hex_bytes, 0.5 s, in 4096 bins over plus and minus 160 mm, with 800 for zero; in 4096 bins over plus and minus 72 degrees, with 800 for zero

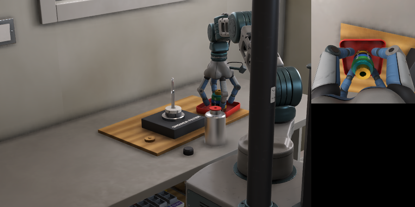R 215 647 1843, 0 100 -1, -98 0 -18, 71, tips 0 -45 157, 45 0 157, 0 45 157, -44 0 157. Base. Camera 702, -1 33 94, 100 3 0

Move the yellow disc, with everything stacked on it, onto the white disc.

7FC7F986F800800800C7D80089C7DC72B8007D08007257C48E48007C4800800800
